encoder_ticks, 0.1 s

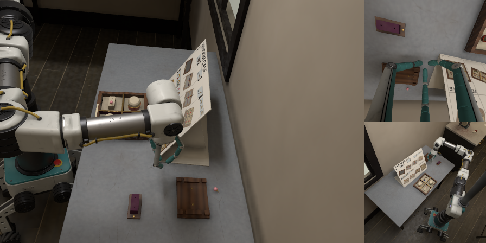R joints 86 99 -79 92 -83 85 123, 411 -572 903, 11 9 -99, 63 76 14, 17, tips 0 -15 199, 13 8 199, -13 7 199. Torso joints 282. Base. Camera 124 -1174 1707, 36 64 -68, 92 -38 12
3023,3174,1147,3099,1106,3020,3449,17,0,-15,199,13,8,199,-13,7,199,282,0,0,2048

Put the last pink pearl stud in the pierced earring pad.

3030,3130,1164,3024,1016,2989,3404,17,0,-15,199,13,8,199,-13,7,199,280,0,0,2048
